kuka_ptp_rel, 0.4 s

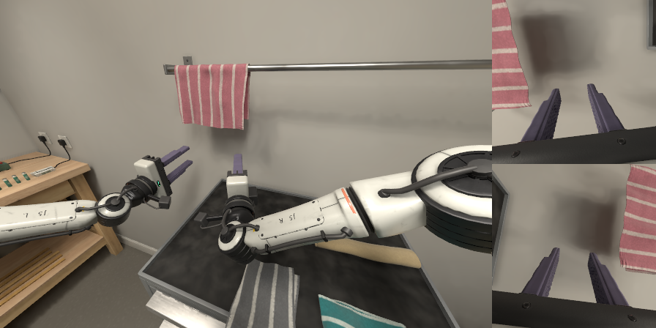R joints 105 -11 -122 91 4 -81 34, 595 166 1151, 95 30 9, -9 1 100, 49. L joints 105 81 -125 118 -41 -40 37, 608 361 1154, 99 -10 8, 8 0 -100, 46. Torso joints 402. Base. Head 15 28. Camera 158 24 1399, 85 23 -47, 26 -97 0

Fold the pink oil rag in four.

R: PTP_REL {A1 -6.93, A2 -1.10, A3 -1.70, A4 -8.66, A5 -17.21, A6 -3.44, A7 -3.45}
L: PTP_REL {A1 -9.72, A2 -6.33, A3 3.11, A4 -10.73, A5 -24.12, A6 -13.46, A7 20.09}
